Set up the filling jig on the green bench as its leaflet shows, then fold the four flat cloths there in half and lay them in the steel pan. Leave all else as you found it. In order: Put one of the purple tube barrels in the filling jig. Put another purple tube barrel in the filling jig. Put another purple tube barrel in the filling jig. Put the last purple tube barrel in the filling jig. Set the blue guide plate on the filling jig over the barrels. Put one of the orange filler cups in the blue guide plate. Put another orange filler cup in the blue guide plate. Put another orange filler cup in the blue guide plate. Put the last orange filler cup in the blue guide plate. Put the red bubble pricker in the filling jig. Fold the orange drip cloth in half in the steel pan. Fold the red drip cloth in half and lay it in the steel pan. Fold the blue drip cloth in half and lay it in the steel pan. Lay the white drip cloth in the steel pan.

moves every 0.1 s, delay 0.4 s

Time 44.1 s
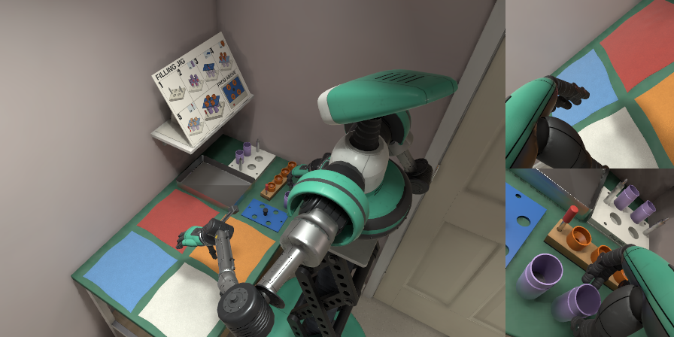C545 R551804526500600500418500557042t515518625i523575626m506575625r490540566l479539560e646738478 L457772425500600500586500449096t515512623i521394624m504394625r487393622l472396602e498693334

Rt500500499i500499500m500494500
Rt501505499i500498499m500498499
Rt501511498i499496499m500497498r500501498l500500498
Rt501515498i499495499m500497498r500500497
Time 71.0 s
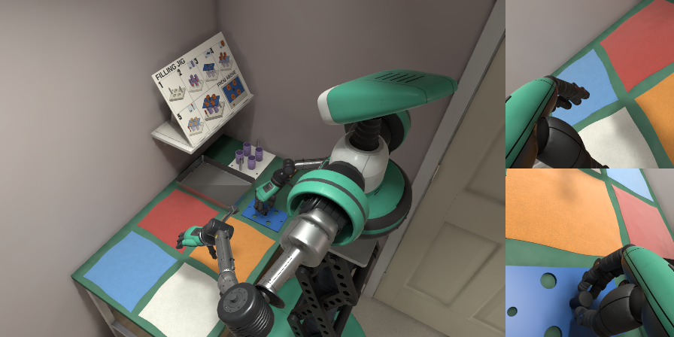C545 R516813502500600500411500455016t515530625i524562626m506560626r490540566l478539559e618746514 L457772425500600500586500449096t515512623i521394624m504394625r487393622l472396602e498693334

Rr500500497
R500498500i498492497m500495498r500500497l500500498
R500496500t501514496r500500497l500500498e501501497
R500493500
R500490499t501514495i499491497r500500497l500501498
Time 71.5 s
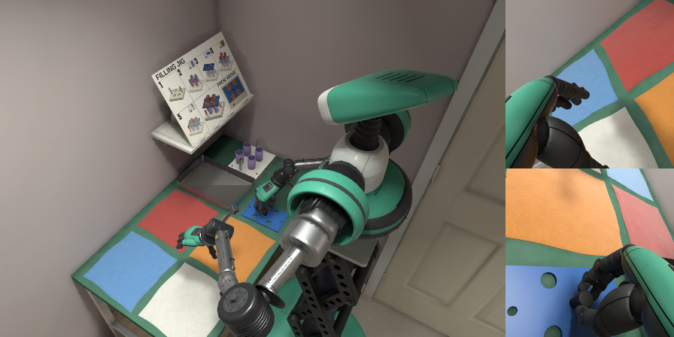C545 R516813502500600500411500455013t515532624i524561626m506559625r490540563l479539557e618746514 L457772425500600500586500449096t515512623i521394624m504394625r487393622l472396602e498693334

R500487500l500501498
R500485500t502515495m500494498r500501497l500501498
R500483500t502517494i498490496m500493497l500501498
R500482500t502518494i497489496
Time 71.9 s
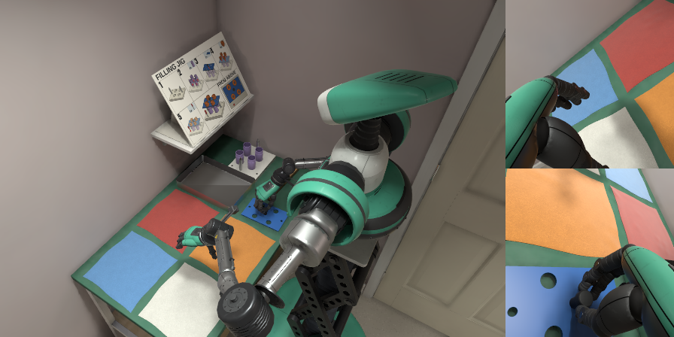C545 R516811502500600500411500455013t515532624i524561626m506559625r490540560l479540554e618747513 L457772425500600500586500449096t515512623i521394624m504394625r487393622l472396602e498693334

R500479500r499501499l500501499
R500477500
R500475501r500501499
R499474502
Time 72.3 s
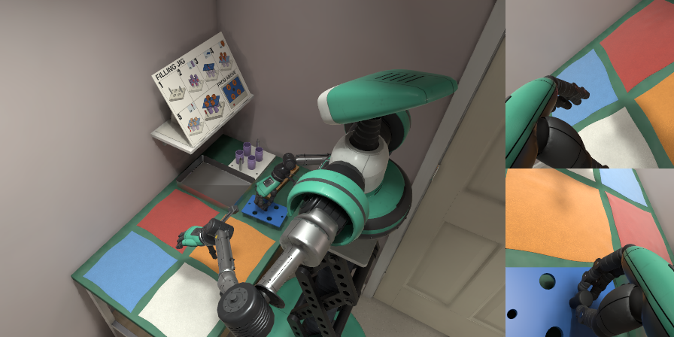C545 R516805502500600500411500455013t514533624i525561625m506559625r490541557l478541552e619746514 L457772425500600500586500449096t515512623i521394624m504394625r487393622l472396602e498693334

R499477505500503500500
R498481509500507500500
R497487514500510500500
R496492518500513499500
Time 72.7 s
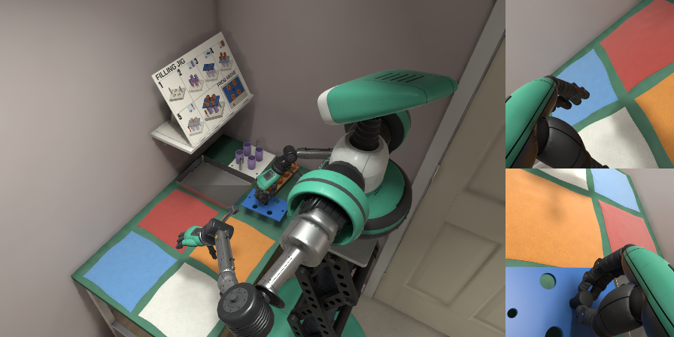C545 R516794502500600500410500455013t514533624i524561625m506559625r490542556l478542551e620744516 L457772425500600500586500449096t515512623i521394624m504394625r487393622l472396602e498693334

R496495520500514499500
R496495520500514500500e499504492
R496495520500514500500
R495495520500514500500
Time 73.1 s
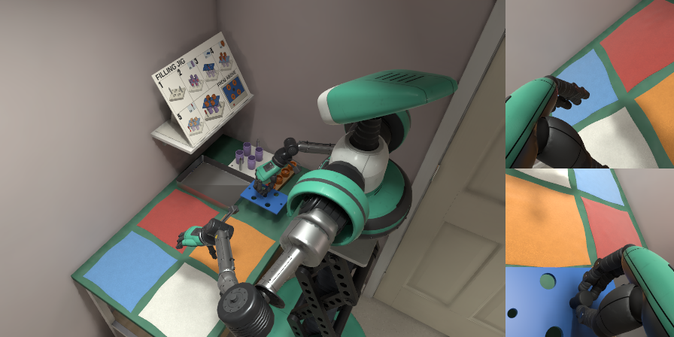C545 R515787507500600500406500466013t514533624i524561625m506559625r490542556l478542551e621744517 L457772425500600500586500449096t515512623i521394624m504394625r487393622l472396602e498693334

R495495520500515500500
R496494521501515500500
R496495520501514500500
R496495520500514500500
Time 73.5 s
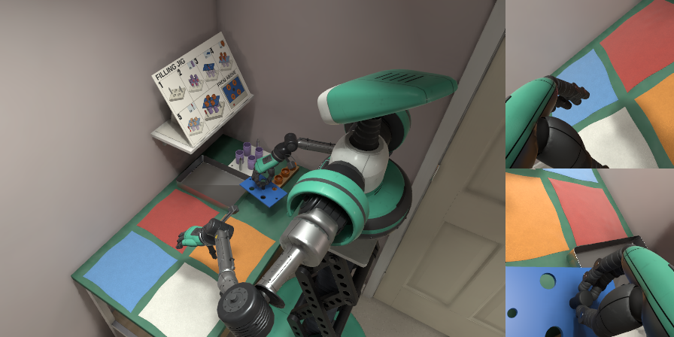C545 R513785516500600499401500487013t514533624i524561625m506559625r490542556l478542551e620745515 L457772425500600500586500449096t515512623i521394624m504394625r487393622l472396602e498693334

R496496520500514500500
R496497520500514500500
R496498519500514500500
R496499519501514500500
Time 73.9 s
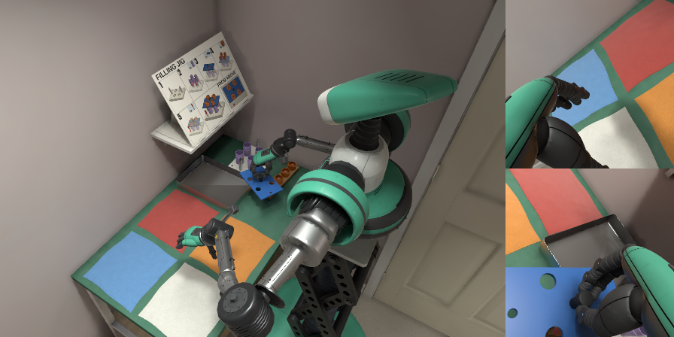C545 R511783525500600500400500509013t514533624i524561625m506559625r490542556l478542551e618747513 L457772425500600500586500449096t515512623i521394624m504394625r487393622l472396602e498693334

R497499519501514499500
R497499519500514499500
R497499519500515500500
R497500519501515500500
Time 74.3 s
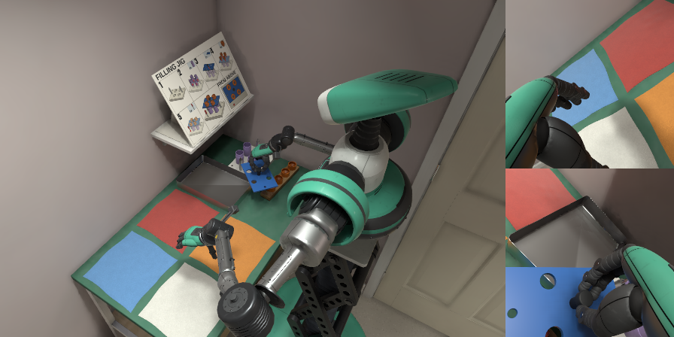C545 R509782533500600499405500531013t514533624i524561625m506559625r490542556l478542551e614748510 L457772425500600500586500449096t515512623i521394624m504394625r487393622l472396602e498693334

R496499520501514500500
R496499519500514500500
R497500519500514500500
R497500519500514500500
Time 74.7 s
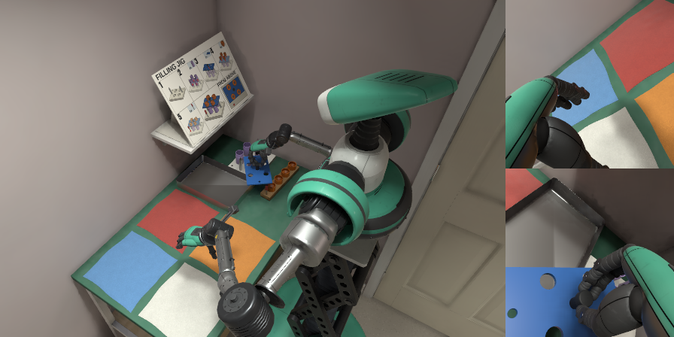C545 R507782542500600499414500551013t514533624i524561625m506559625r490542556l478542551e610750508 L457772425500600500586500449096t515512623i521394624m504394625r487393622l472396602e498693334

R497499519501514500500
R497499519501514499500
R496499519500514499500
R496500519500514500500
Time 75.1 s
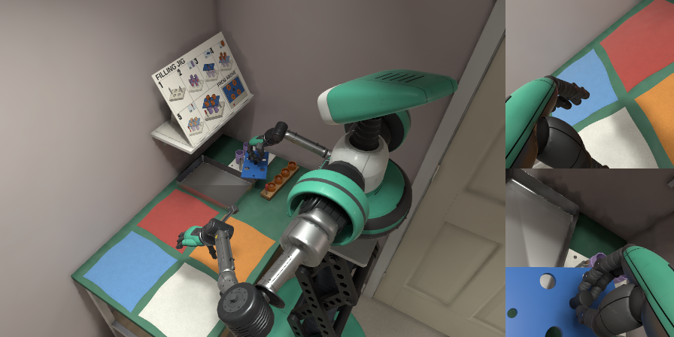C545 R506783550500600499427500568013t514533624i524561625m506559625r490542556l478542551e604751507 L457772425500600500586500449096t515512623i521394624m504394625r487393622l472396602e498693334

R497500520500514500500
R497499521501512500500e486496509
R496499523501508500500e489495513
R496500524500504500500
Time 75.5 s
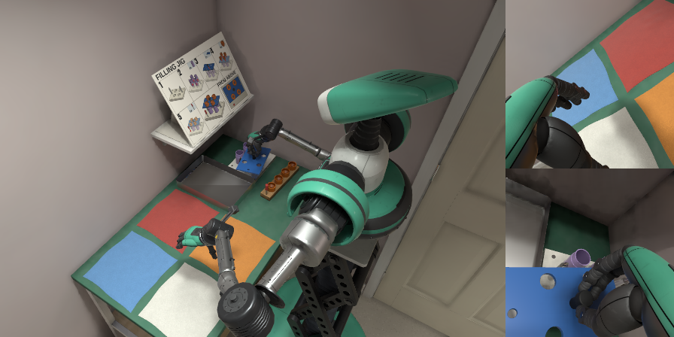C545 R504782559500600499443501582013t514533624i524561625m506559625r490542556l478542551e596751507 L457772425500600500586500449096t515512623i521394624m504394625r487393622l472396602e498693334

R495500524500502500500
R495499523
R496500520
R497500517
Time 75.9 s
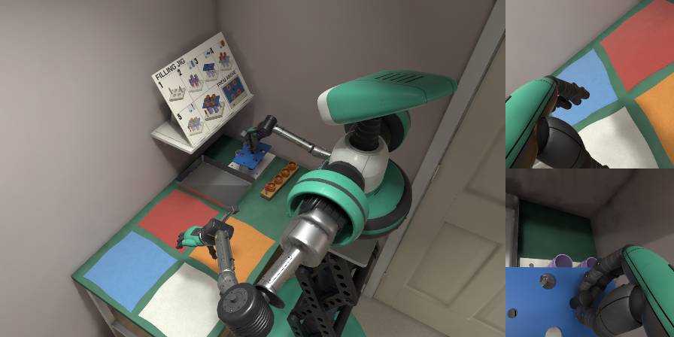C545 R502783569500600500457500590013t514533624i524561625m506559625r490542556l478542551e590749510 L457772425500600500586500449096t515512623i521394624m504394625r487393622l472396602e498693334

R498501514
R499503510
R498504507
R499504505
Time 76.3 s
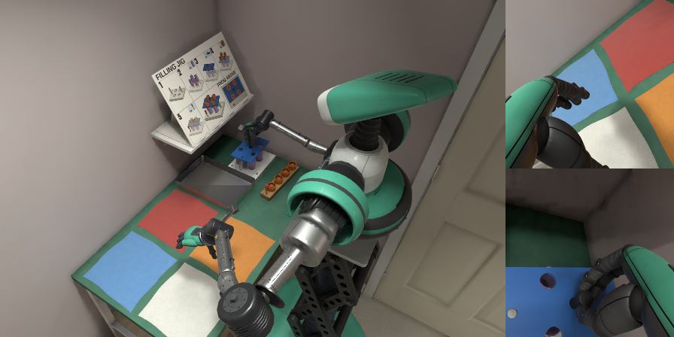C545 R500783578500600499458501591013t514533624i524561625m506559625r490542556l478542551e585747515 L457772425500600500586500449096t515512623i521394624m504394625r487393622l472396602e498693334

R500504503
R500503501
R500501500
hold
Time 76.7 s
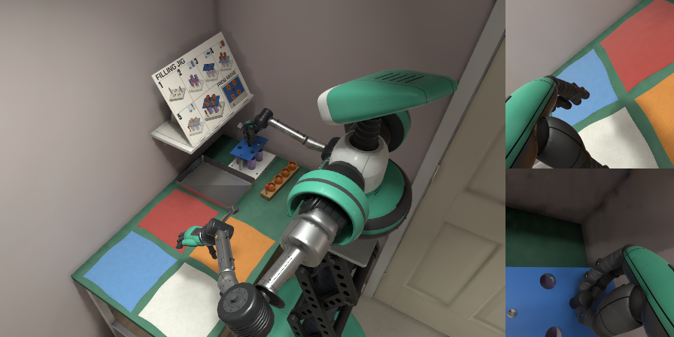C545 R499785582500600500458501591013t514533624i524561625m506559625r490542556l478542551e583745517 L457772425500600500586500449096t515512623i521394624m504394625r487393622l472396602e498693334

hold
hold
R500500500501501500500
hold
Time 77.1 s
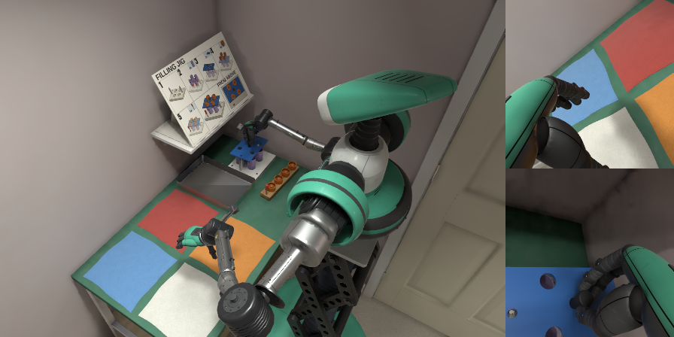C545 R499786583500600500458500591013t514533624i524561625m506559625r490542556l478542551e583745517 L457772425500600500586500449096t515512623i521394624m504394625r487393622l472396602e498693334

R500501499501501500500
R500501499501502500500
R500501499501502501500
R500502500
R501503500
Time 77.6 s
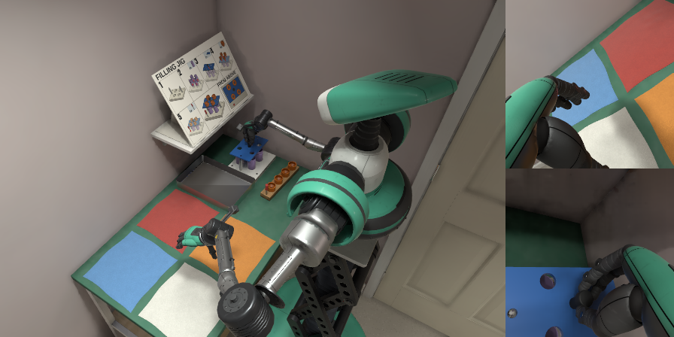C545 R499786583500600501458499591013t514533624i524561625m506559625r490542556l478542551e583745517 L457772425500600500586500449096t515512623i521394624m504394625r487393622l472396602e498693334

R500503500
R500502500
hold
hold
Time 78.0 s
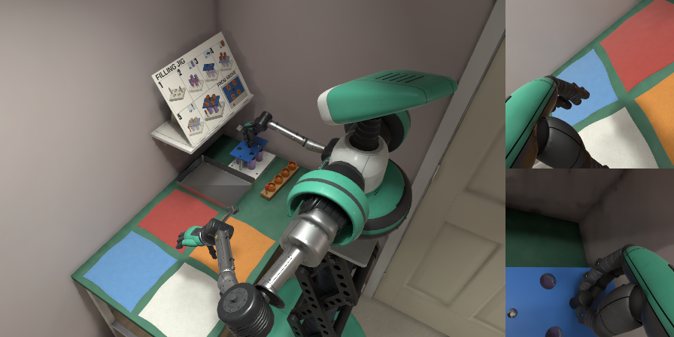C545 R499787583499600502460498592013t514533624i524561625m506559625r490542556l478542551e583745516 L457772425500600500586500449096t515512623i521394624m504394625r487393622l472396602e498693334

hold
R501500500
R501501500
R501502500
R500503499
R500503499
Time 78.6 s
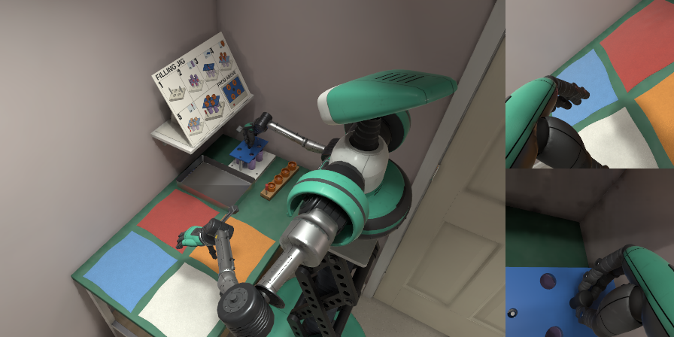C545 R499788583499600502460498592013t514533624i524561625m506559625r490542556l478542551e583745516 L457772425500600500586500449096t515512623i521394624m504394625r487393622l472396602e498693334

R500503500
R500503500
R500502500
R500502500
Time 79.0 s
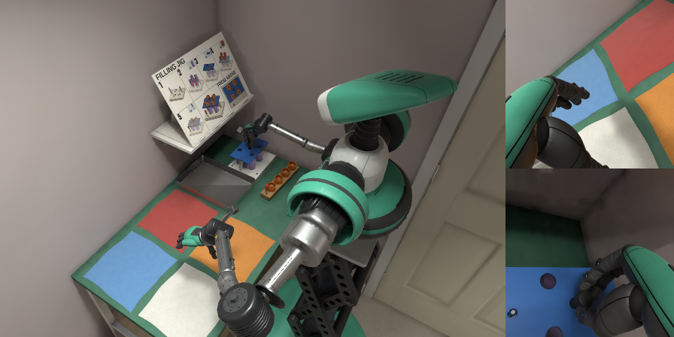C545 R499790583499600502460498592013t514533624i524561625m506559625r490542556l478542551e583746516 L457772425500600500586500449096t515512623i521394624m504394625r487393622l472396602e498693334

hold
hold
R500502500
hold
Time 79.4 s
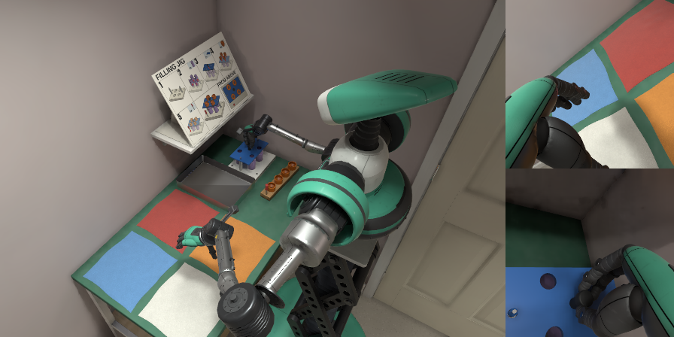C545 R499791583499600502460498592013t514533624i524561625m506559624r490542556l478542551e583746515 L457772425500600500586500449096t515512623i521394624m504394625r487393622l472396602e498693334

hold
Rt502509498i499494499m500497499
Rt500499500i500499500m500499500
R500501500i500501500m500501500
R500501500500500499500t500499500i500502500m500502500
Rt500499500i500502500m500503500
Rt500498500i500503500m500503500
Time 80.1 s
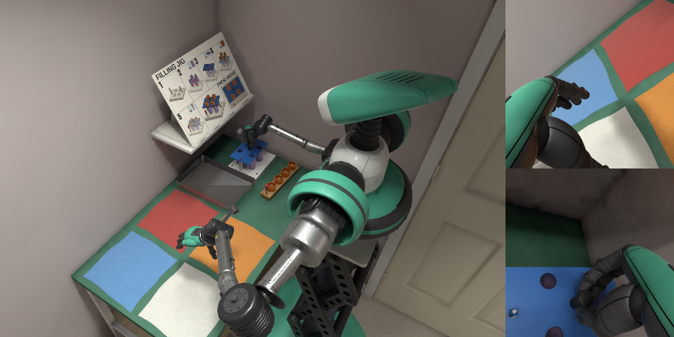C545 R499791583499600502460498592014t514532624i524561626m506559625r490542556l478542551e583746515 L457772424500600500586500449096t515512623i521394624m504394625r487393622l472396602e498693334

Rt500491500i500508500m500511500r500500503l501498502
Rt501486500i500513500m500515501r500499504l501498503
R501499500t501485500i500514500m500516501r500497505l501498506
Rr500499506l500499505
Rl500499503
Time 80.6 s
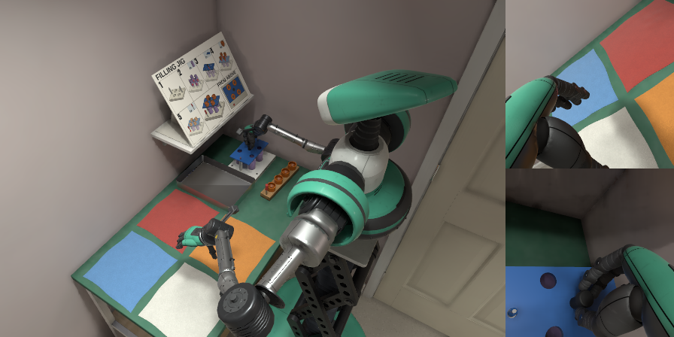C545 R499791583500600502460498592019t514529624i524564626m506562625r490542556l478542551e583746516 L457772425500600500586500449096t515512623i521394624m504394625r487393622l472396602e498693334

R500499500i500502500r500501503l500500502
R500496500r500500502l500500502
R500492500
R501487500
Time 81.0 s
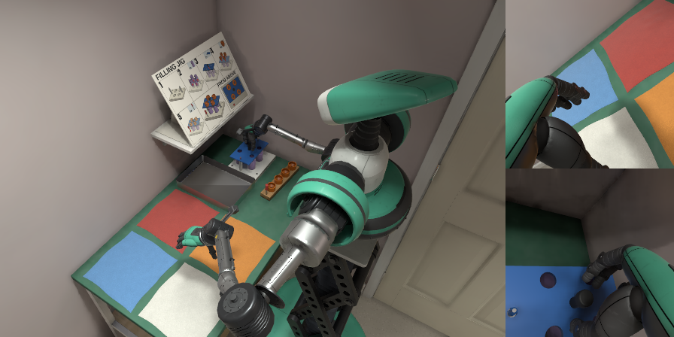C545 R499791583500600502460498592050t515514624i524579626m506579626r490540562l479539556e583746515 L457772425500600500586500449096t515512623i521394624m504394625r487393622l472396602e498693334

R504485498500498500500
R513488495501494498500
R521492492502491497500
R528496490502488496500
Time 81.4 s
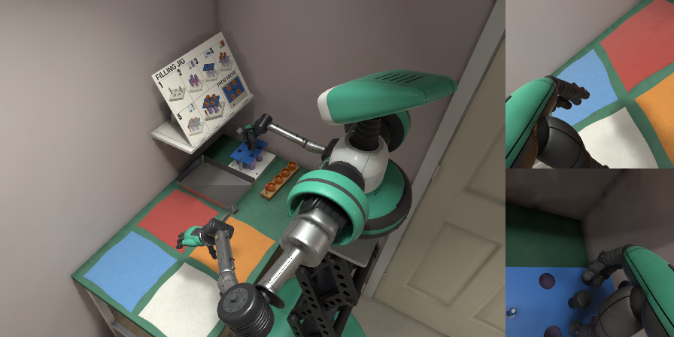C545 R499789583500600502460498592053t515512624i524581626m506580626r490540565l479539559e583746516 L457772425500600500586500449096t515512623i521394624m504394625r487393622l472396602e498693334

R532500487502485495500
R534502487502484494500
R533502487502485495500
R533504488502487496500e541495500
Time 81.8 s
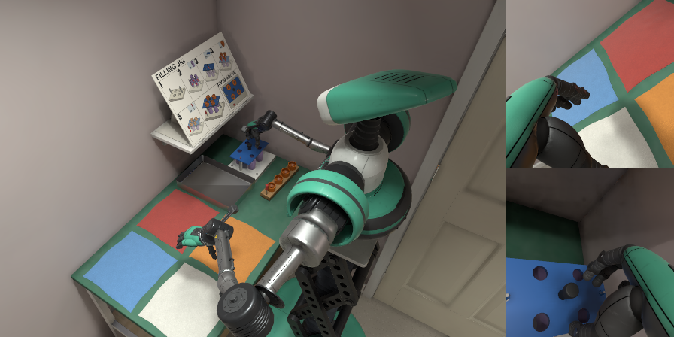C545 R504784581502600504453497588053t515512624i524581626m506580626r490540566l478539559e589747516 L457772425500600500586500449096t515512623i521394624m504394625r487393622l472396602e498693334

R533507489502489496500
R532511492502492496500
R531516493501495497500
R531518494501496498500
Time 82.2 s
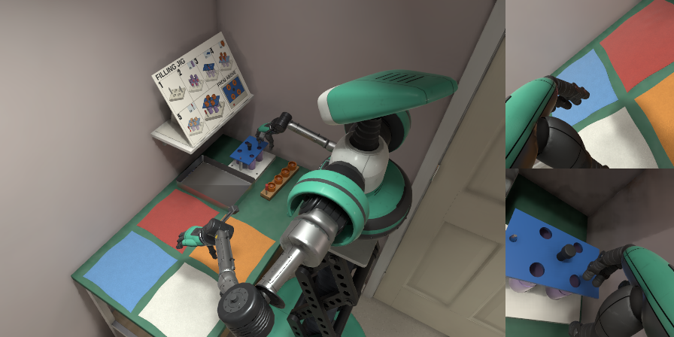C545 R519785576508599509434498575053t515512624i524581626m506580626r490540566l478539559e607748515 L457772425500600500586500449096t515512623i521394624m504394625r487393622l472396602e498693334

R531518494502496498500
R531518495502496498500
R528519495501497499500
R520523496501498499500
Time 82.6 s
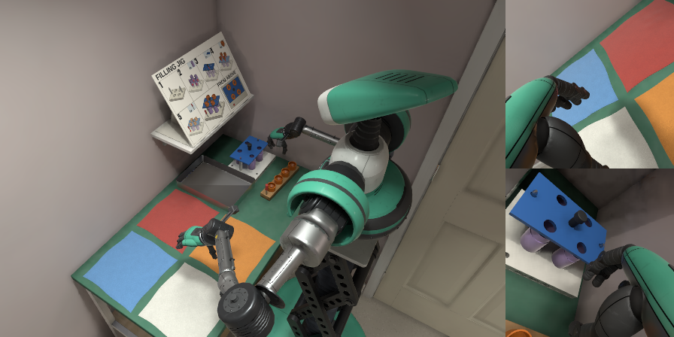C545 R533789572512598514425500566053t515512624i524581626m506580626r490540566l478539559e623745513 L457772425500600500586500449096t515512623i521394624m504394625r487393622l472396602e498693334

R511527497
R504526499
R501522500
R500516500
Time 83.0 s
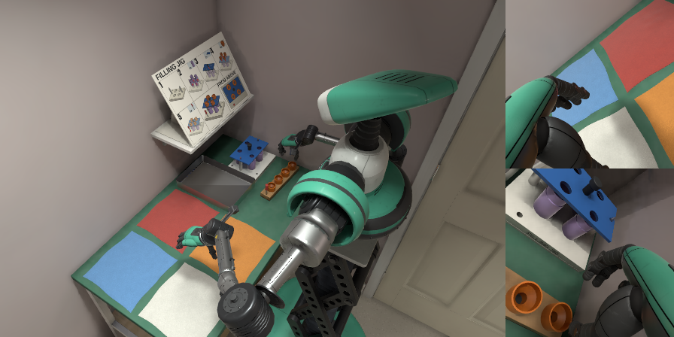C545 R546797570513598517421500562053t515512624i524581626m506580626r490540566l478539559e635742509 L457772425500600500586500449096t515512623i521394624m504394625r487393622l472396602e498693334

R500510500
R500505499
hold
hold
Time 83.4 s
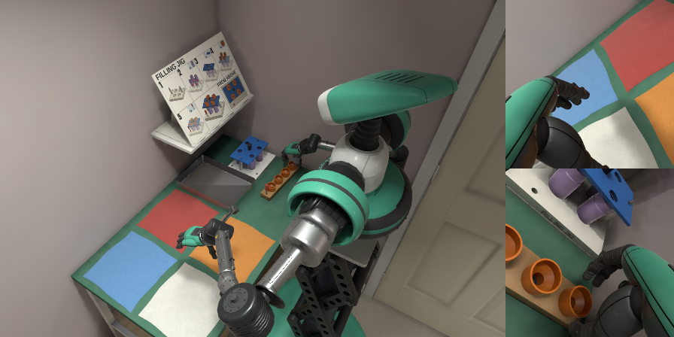C545 R549808570514598517421500561053t515512624i524581626m506580626r490540566l478539559e634743506 L457772425500600500586500449096t515512623i521394624m504394625r487393622l472396602e498693334

hold
Rt500506500i500495500m500495500
R500499501
R501499501i500495500m500495500
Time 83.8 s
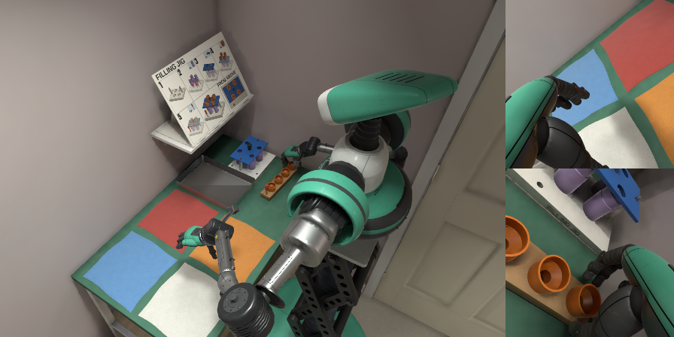C545 R549811569514598517421500561053t515512624i524581626m506580626r490540566l478539559e634743506 L457772425500600500586500449096t515512623i521394624m504394625r487393622l472396602e498693334

Rt500504500i500494500m500494500
R500500500t500504500i500494500m500495500
Ri500494500m500494500
Rt500504500i500494500m500494500
Rt500499500i500498500m500499500
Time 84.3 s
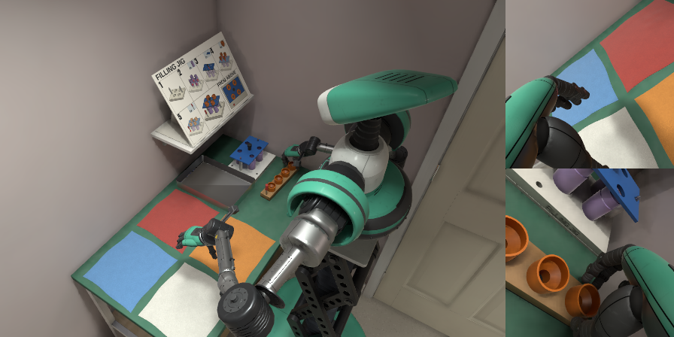C545 R549811570514598517421500561042t515518624i524576626m506575626r490540566l478539559e634743506 L457772425500600500586500449096t515512623i521394624m504394625r487393622l472396602e498693334

Rt500506499i499497499m500498499
Rt501511498i499495498m500497498r500500497l500500498
Rt501515497i499494498m500495498l501500497
Rm500495498
Ri499492498m500494498r500500497l501501497
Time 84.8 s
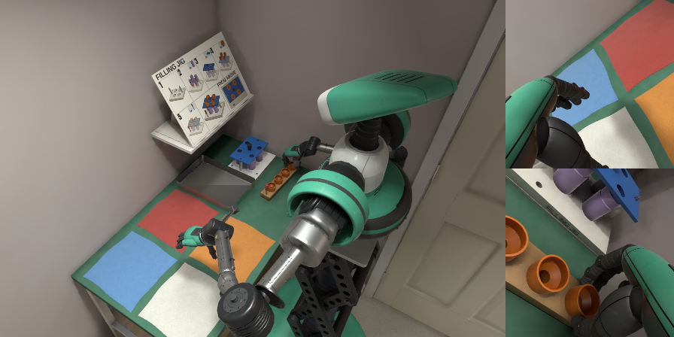C545 R549811570514598517421500561035t515519625i524570626m506569626r490540566l478539559e634743506 L457772425500600500586500449096t515512623i521394624m504394625r487393622l472396602e498693334

hold
Rr500500497l500500498
Rr499500497l500500498
hold
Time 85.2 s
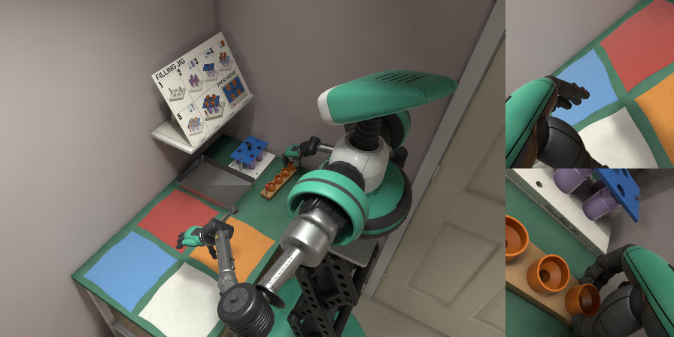C545 R549811570514598517421500561033t515521624i524570625m506569625r491540563l479539557e634743506 L457772425500600500586500449096t515512623i521394624m504394625r487393622l472396602e498693334

Rr500501497l500501498
hold
hold
R500497500r499501499l500501499
R500493500
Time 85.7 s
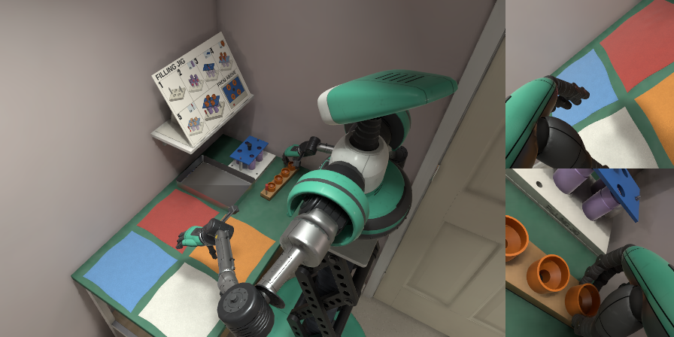C545 R549811570514598517421500561033t515521624i524569625m506569625r490540558l479540553e634743506 L457772425500600500586500449096t515512623i521394624m504394625r487393622l472396602e498693334

R500488500
R500484500r500502499
R499480501
R496477501
R489476503500499500500
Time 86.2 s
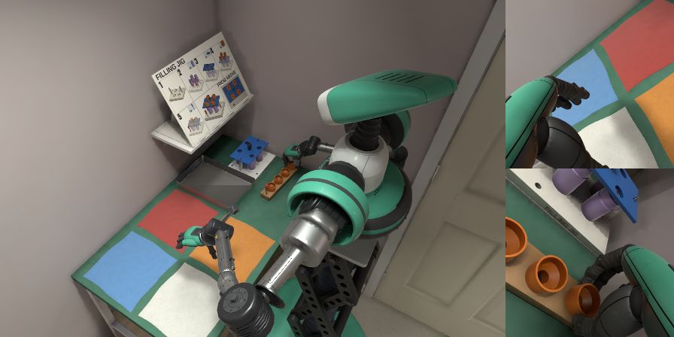C545 R549810570514598517421500561033t515521624i524569625m506569625r490542556l478541551e634743506 L457772425500600500586500449096t515512623i521394624m504394625r487393622l472396602e498693334

R482476505
R478476505
R477477506
R477479508
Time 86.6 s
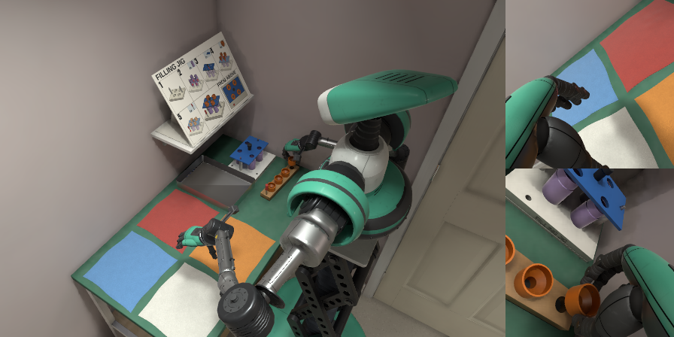C545 R548802570514598517421500561033t515521624i524569625m506569625r490543556l478542551e636742507 L457772425500600500586500449096t515512623i521394624m504394625r487393622l472396602e498693334

R476482510
R475486512
R473489514
R472492515
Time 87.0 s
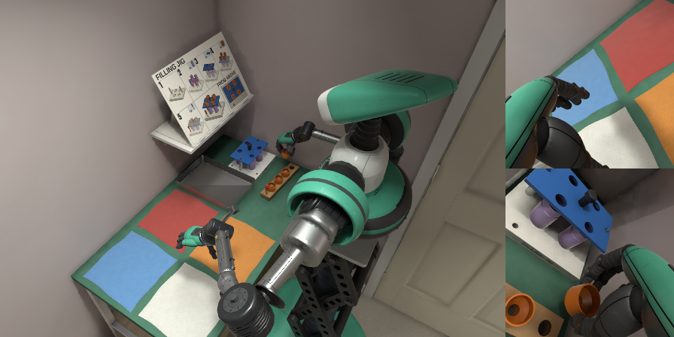C545 R540791572513597518420500560033t515521624i524569625m506569625r490543556l478542551e630743513 L457772425500600500586500449096t515512623i521394624m504394625r487393622l472396602e498693334

R472493515
R473495516
R473497516
R472499516
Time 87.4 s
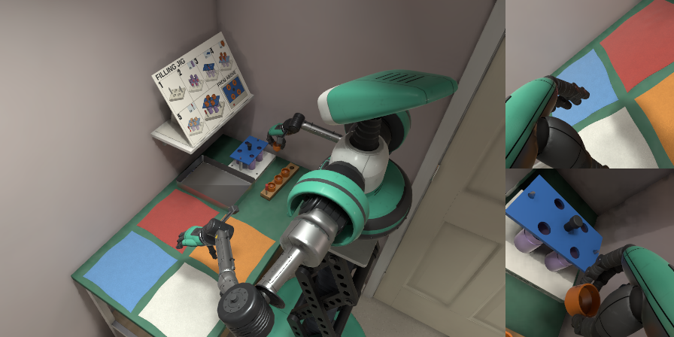C545 R529785577514597518420500561033t515521624i524569625m506569625r490543556l478542551e619744519 L457772425500600500586500449096t515512623i521394624m504394625r487393622l472396602e498693334

R472499517
R472500517
R472501516
R475501514
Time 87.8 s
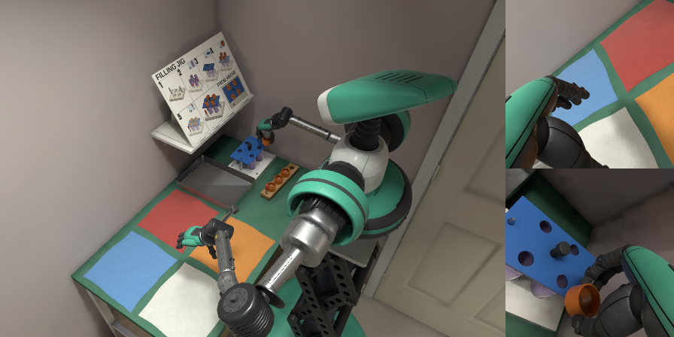C545 R517783584514597517421501561033t515521624i524569625m506569625r490543556l478542551e605743524 L457772425500600500586500449096t515512623i521394624m504394625r487393622l472396602e498693334

R479502511
R484506508
R489509505
R494508503
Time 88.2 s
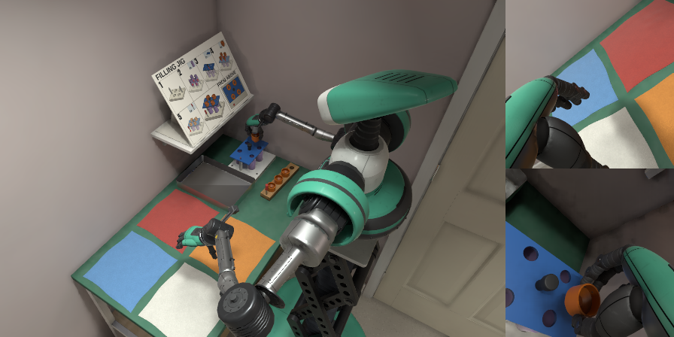C545 R504783591514597517421501561033t515521624i524569625m506569625r490543556l478542551e591740528 L457772425500600500586500449096t515512623i521394624m504394625r487393622l472396602e498693334

R497506501
R498503500
hold
R500500499
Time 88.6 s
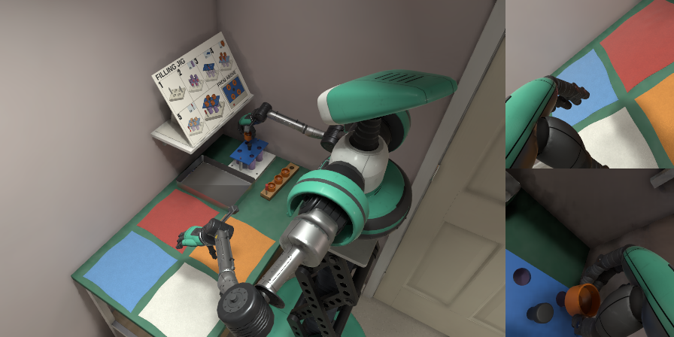C545 R497786595514597517421501561033t515521624i524569625m506569625r490543556l478542551e582737529 L457772425500600500586500449096t515512623i521394624m504394625r487393622l472396602e498693334

hold
hold
hold
R500501500
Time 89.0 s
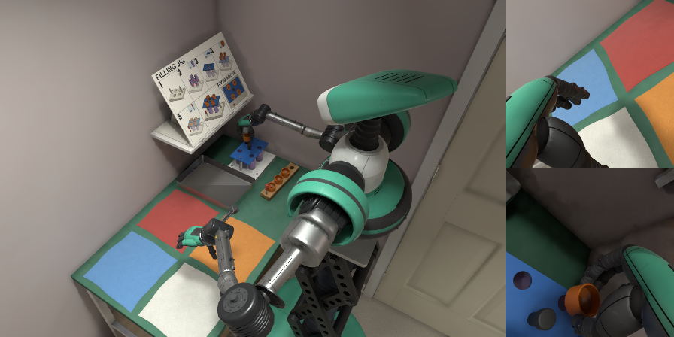C545 R496787595514597518421500561033t515521624i524569625m506569625r490543556l478542551e581737528 L457772425500600500586500449096t515512623i521394624m504394625r487393622l472396602e498693334

R500503500
R500504500
R500505500
R501505500
R501505500
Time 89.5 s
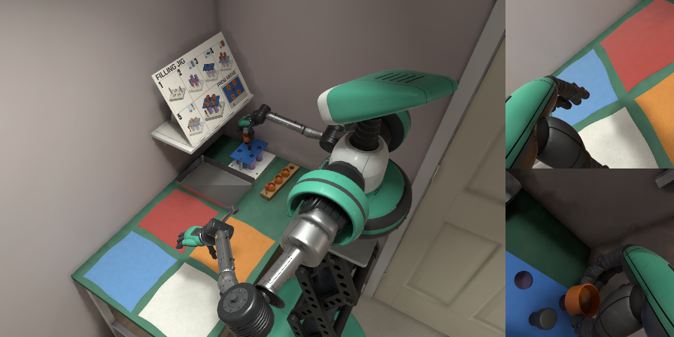C545 R496788595514597518421500561033t515521624i524569625m506569625r490543556l478542551e581737528 L457772425500600500586500449096t515512623i521394624m504394625r487393622l472396602e498693334

R500505500
R500503500
R500501501
hold
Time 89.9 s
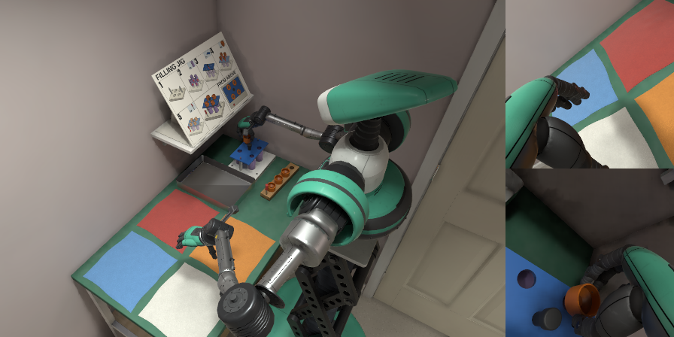C545 R496790595514597518421500561033t515521624i524569625m506569625r490543556l478542551e581737528 L457772425500600500586500449096t515512623i521394624m504394625r487393622l472396602e498693334

R500500500
hold
Ri500493499
R500501500
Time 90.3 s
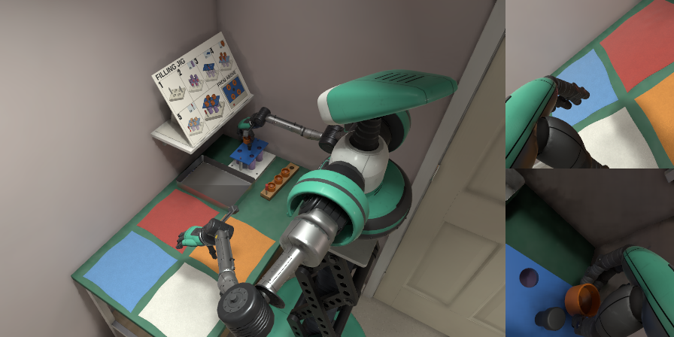C545 R496791595514597518421500561033t515521624i524569625m506569625r490543556l478542551e581737528 L457772425500600500586500449096t515512623i521394624m504394625r487393622l472396602e498693334

R500503500
R500504500
R500504500
R500504500
R500504500
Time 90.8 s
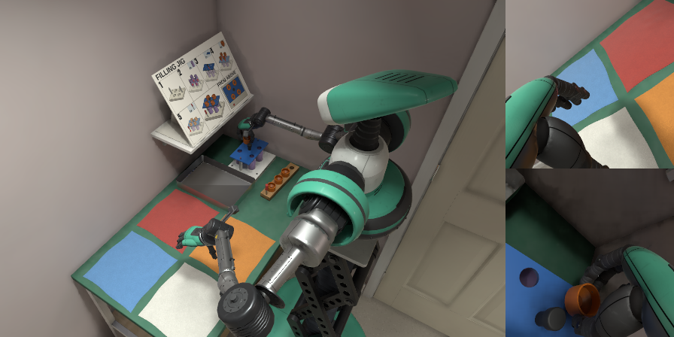C545 R496792595514597518421500561033t515521624i525569626m506569625r490543556l478542551e580737528 L457772425500600500586500449096t515512623i521394624m504394625r487393622l472396602e498693334

hold
hold
hold
hold
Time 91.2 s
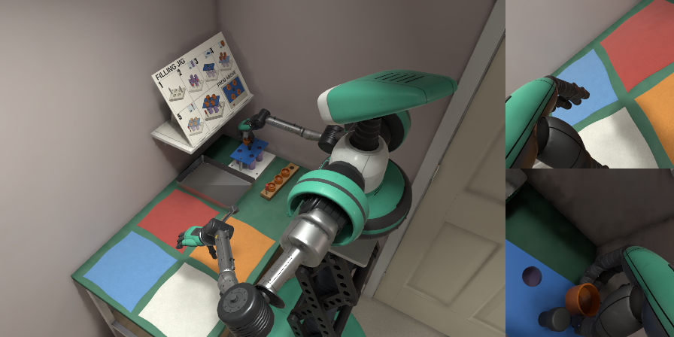C545 R496794595514597518421500561033t515521624i525569626m506569625r490543556l478542551e580737528 L457772425500600500586500449096t515512623i521394624m504394625r487393622l472396602e498693334

Rt501506499i499497499m500497499
R501500500t500499500i500501500m500501500
hold
Rt500498500i500502500m500502500
